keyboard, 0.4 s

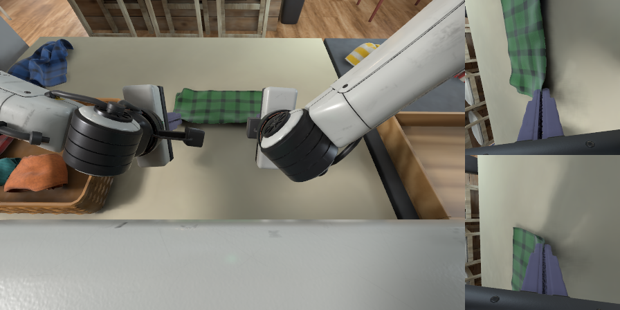R 70 344 297, 0 68 73, -6 73 -68, 2. L -138 344 300, 0 69 72, 6 72 -69, 2. Base. Head 0 60. Camera 1145, 0 87 50, 100 0 0

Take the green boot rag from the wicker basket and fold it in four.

R> a10 s1 e6 j7 x2 L> d10 f1 s1 q6 l7 x2
